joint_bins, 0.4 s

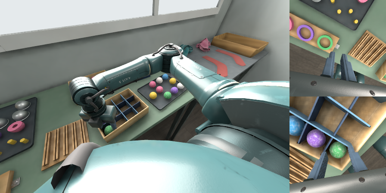R joints 86 15 -92 112 -95 89 -49, 337 9 65, 0 -1 -100, -56 -83 1, 48. L joints 127 78 -107 112 -76 105 -126, 370 379 224, 0 0 -100, 33 -94 0, 15. Torso joints 410. Base. Head -29 48. Camera 98 -39 456, 58 -33 -74, -49 -87 0

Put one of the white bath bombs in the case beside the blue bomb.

135 151 137 136 139 135 112 118 128 127 128 128 128 128 129 34 128 128 128 128 128 128
